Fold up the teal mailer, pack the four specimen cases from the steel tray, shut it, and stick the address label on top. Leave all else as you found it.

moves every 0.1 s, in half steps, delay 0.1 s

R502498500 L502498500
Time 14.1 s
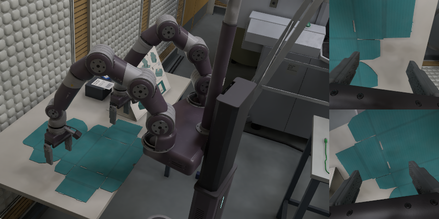C534 R476746591500600500450500414094e519633598 L422754528500600500449500414094e463640526

B496503504
B487511514
B474522528
R507496491 B464530538
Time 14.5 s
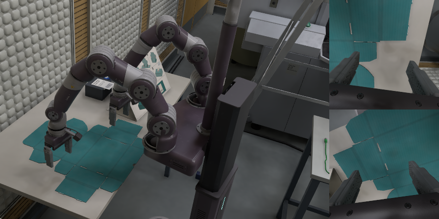C534 R476746586500600499452500412094e519633595 L424754522500600499451499413094e464640522

B458534543
B459533542
B466528536
L499498512 B478519525
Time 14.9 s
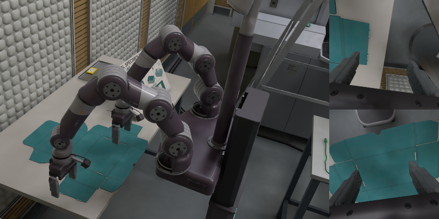C534 R482745553500600501463501407094e523633571 L438754484500600501462501408094e477639492

B491508511
hold
hold
hold
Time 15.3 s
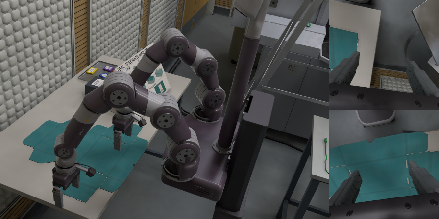C534 R483746548500600500465500406094e524633563 L441753477500600500464500407094e482639482

hold
hold
hold
hold
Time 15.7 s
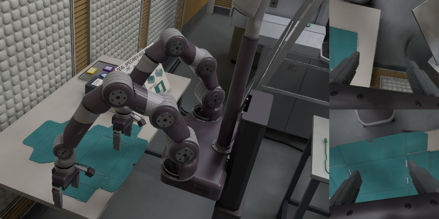C534 R483746548500600500466500406094e524633562 L441754477500600500465500407094e482640482

hold
hold
R499498510500500500460 L500496508500500500460
R483494558500500500460 L484486547500500500460
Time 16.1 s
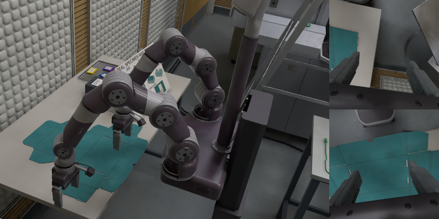C534 R483746548500600500465500406094e524633562 L441754477500600500464500407094e482640482

R465492613500500500460 L464474594500500500460
R456490645500500500460 L454468622
R454492651500500500460 L455468624
R454490649502500501479 L456468623502500501460
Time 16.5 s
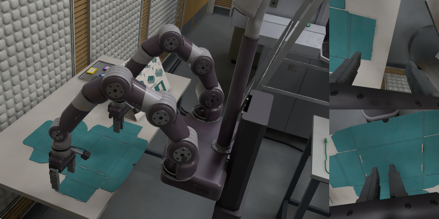C534 R475744571501600499465499406012e521634573 L433749496500600499465499406073e481640491

R454488645 L455468618502500501460
R454488645 L455468618502500501460
R453490647 L457470612502500501481
R455490647 L474480574
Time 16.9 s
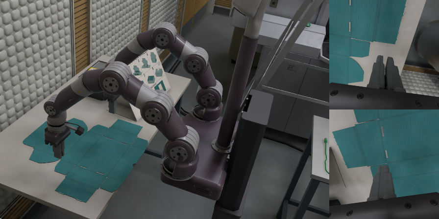C534 R465743600501600499465499406000e516638588 L424743521500600499465499406000e478643504

R457490640 L491492531
R474492588
hold
R499496502
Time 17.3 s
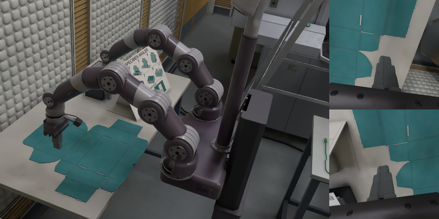C534 R458742623501600499465500406000e512646602 L421741528500600500465500406000e477646509

R501498498501502502500
hold
R502500501500500500500
hold
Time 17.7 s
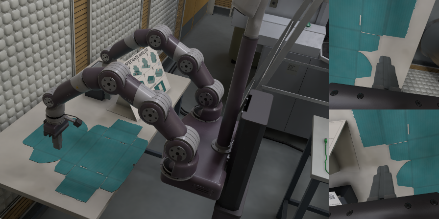C534 R457741623500600500465500406000e512646602 L422741527500600500465500406000e477646508

hold
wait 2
R502496499 L502496499
R502496499 L505496497
hold
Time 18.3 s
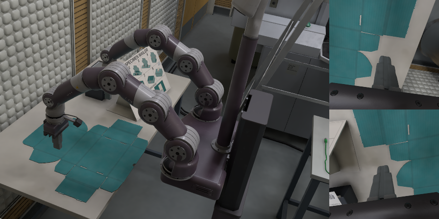C534 R458741623500600500465500406000e512646602 L422741527500600500465500406000e477646508

hold
R502498499
R502498499
R502502499 L502502501
R502514499e498518501 L502514501e498518501
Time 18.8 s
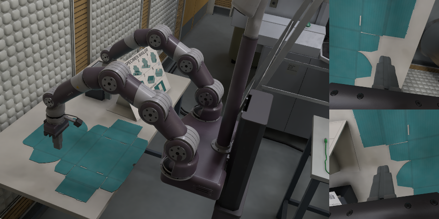C534 R458741623500600500465500406000e512645602 L422741527500600500465500406000e477645508

R502532499e498534501 L502532499e498534501
R502546499e496546501 L502546499e496546501
R502546501e496546501 L501546498e496546501
R502540501e498542501 L502540501e498542501
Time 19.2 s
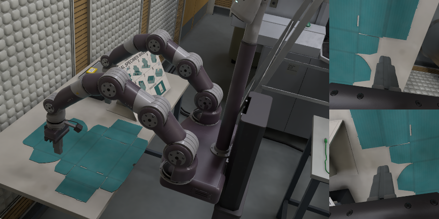C534 R458749623500600500465500406000e512651602 L422749527500600500465500406000e477651508

R502536499e499540502 L502536499e500540500
R502534499e500540500 L502534499e500540500
R502538499e498542499 L502538499e498542501
R502536499e498540501 L502536501e499540502
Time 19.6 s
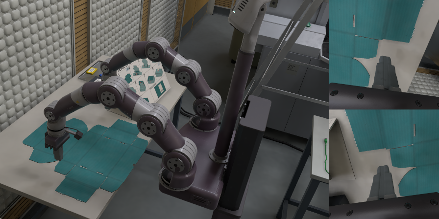C534 R458757623500600500465500406000e512659602 L422757527500600500465500406000e477659508

R502526499e502534501 L502524501e502534501
Re502520499 Le506522500
L502498499
hold
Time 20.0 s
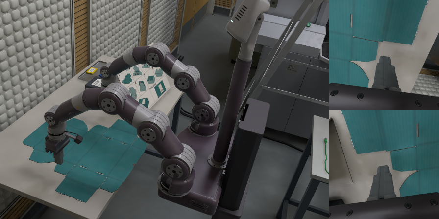C534 R458761623500600500465500406000e512665602 L422761527500600500465500406000e478666508

hold
hold
R498534499 L499534502
R498568499 L496568505499498502500
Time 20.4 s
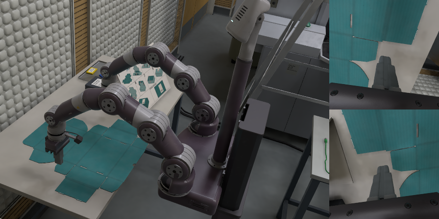C534 R458762623500600500465500406000e512665602 L422761527500600500465500406000e477666508

R498586499 L496586505
R496580499 L497580503
R501558498 L502558501
R502532499 L504532499
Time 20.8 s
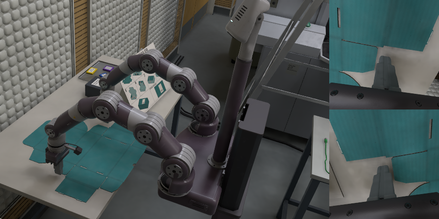C534 R457777623501600500465500406000e507675604 L421777528500600500466500406000e472675510

R502514499 L504514499
R502510499 L502512499
R502506501 L500508500
hold
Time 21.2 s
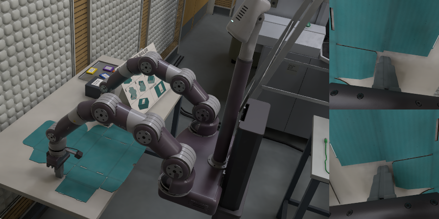C534 R457782623500600500465500406000e505678604 L421782528500600500465500406000e471678511

hold
R502502501 L500502500
R501500498 L502502501
R498500491 L504500507
R494500484 L508500515
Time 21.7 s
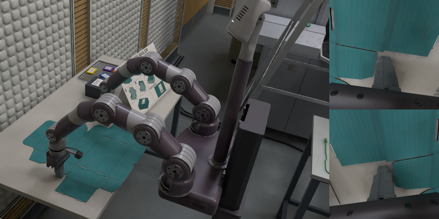C534 R457782623500600500465500406000e505678604 L421782528500600500465500406000e471678511

L507502512
R500500494
L503502503
hold
R501498496 L503500503
R501494496 L503494503
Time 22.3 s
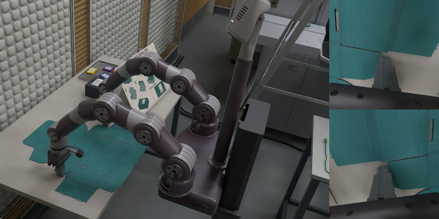C534 R456782621500600500465500406000e505678603 L422782530499600499465499406000e472678512

R501486496 L503488505
R500474494 L504476507
R499466489 L506466508
R498462485 L507462512
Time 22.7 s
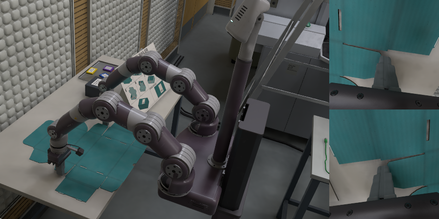C534 R456779621500600501465501406000e506676603 L422779530499600499465499406000e472677512

R497462480 L508462517
R492464477 L510464522
R492468477 L510468522
R499480496 L503482503
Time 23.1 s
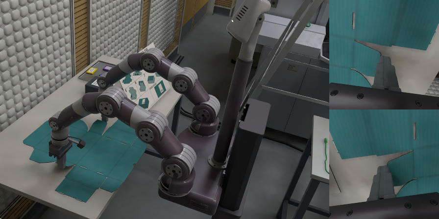C534 R455771618500600501465501406000e507672600 L423771533499600499465499406000e475672513

R508498517 L495498482
R512522529 L490520470
R513542527 L493540473
R510552515 L497552482
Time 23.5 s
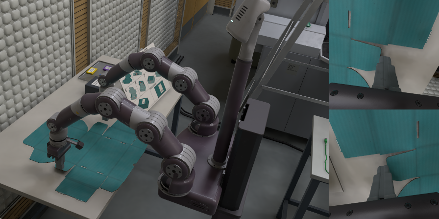C534 R456773621500600500465500406000e508672601 L422773530500600500465500406000e475672511

R504550507 L498552491
R501532502 L501532496
L502510499
R504498499
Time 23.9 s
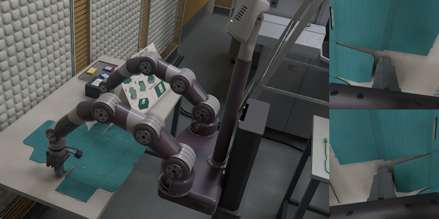C534 R456782623500600500465500406000e506678604 L421782528500600500465500406000e471678511

hold
R501498498 L502498501
R498498493 L504498509
R496492484 L508492517
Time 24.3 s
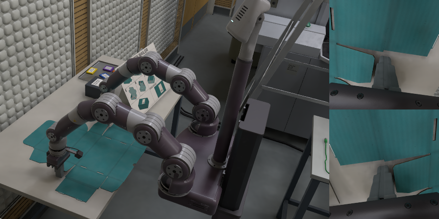C534 R457782622500600500465500406000e506678604 L421781528500600500465500406000e471678511

R496468478 L510468524
R494444471 L513446527
R489440459 L518438539
R484450449 L521448550
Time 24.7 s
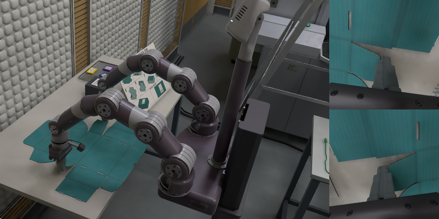C534 R455774618500600500465500406000e507674601 L423774534499600500465499406000e474674513

R479464442 L522462559
R478478439 L522478561
R484496449 L519496549
R488510463 L515512536
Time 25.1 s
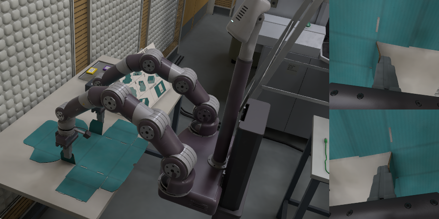C534 R451768606500600500465500406000e507670594 L427768545499600499465499406000e478670518

R489516466 L515518536
R486518461 L515518540
R487524459 L515524540
R488532463 L513530533
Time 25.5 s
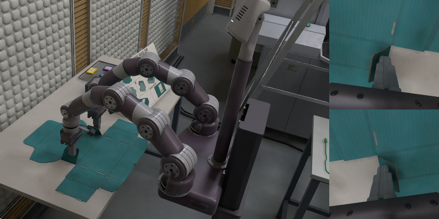C534 R448771598500600500465500406000e504672590 L430771553500600499465499406000e479673523

R491536472 L511536526
R495536482 L510536517
R499526489 L505526510
R501514496 L503514503
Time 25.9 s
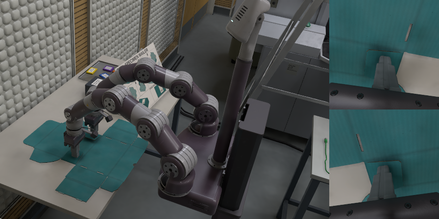C534 R446778594500600500465500406000e501678587 L432778558500600500466499406000e479678527

hold
hold
hold
R502494499 L502496499
R502460501 L502462499
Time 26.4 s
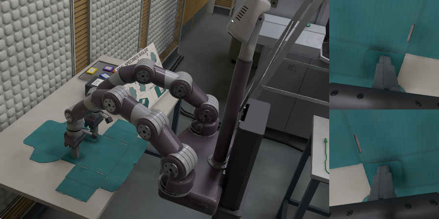C534 R446780593500600500465500406000e500679587 L432779558499600500465500406000e478679528

R506422502 L504422495
R521396508 L510396480
R544398515 L522398461
R577432529 L540432428
